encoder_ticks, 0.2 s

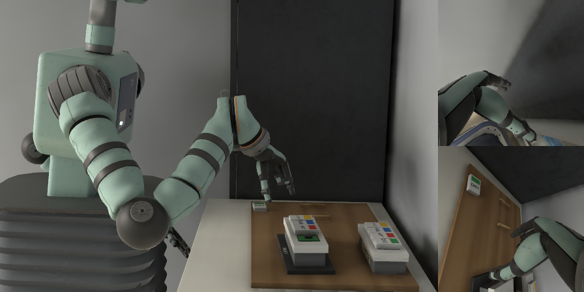R joints 34 41 -17 129 78 -109 29, 459 -177 948, 25 -20 -95, 63 78 0, 45, tips 13 0 104, 12 79 106, 6 36 62. L joints -50 -4 -7 118 23 -26 84, 200 216 673, 63 -58 -51, -28 -79 54, 81, tips 13 10 103, 18 -89 104, 3 -89 105. Torso joints 238. Base. Camera 417 -1433 1301, -7 98 -20, 100 7 0
2433,2513,1860,3520,2934,805,2382,45,13,0,104,12,79,106,6,36,62,1484,2007,1968,3391,2315,1750,3003,81,13,10,103,18,-89,104,3,-89,105,238,0,0,2048

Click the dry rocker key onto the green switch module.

2443,2482,1844,3517,2964,816,2305,46,13,0,104,12,79,105,6,36,62,1484,2008,1968,3390,2315,1751,3003,81,13,10,103,18,-89,104,3,-89,105,238,0,0,2048
